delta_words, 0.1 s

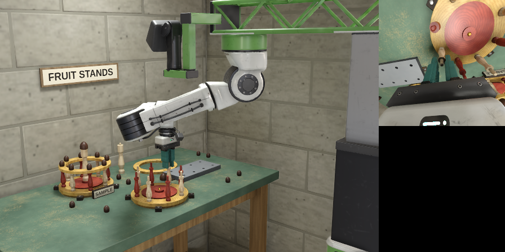R -94 514 1651, 0 100 0, -69 0 -73, 20. Base. Camera 625, 0 21 98, 100 1 0

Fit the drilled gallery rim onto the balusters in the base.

R right 0 tipaway 0 open 3 B500500500
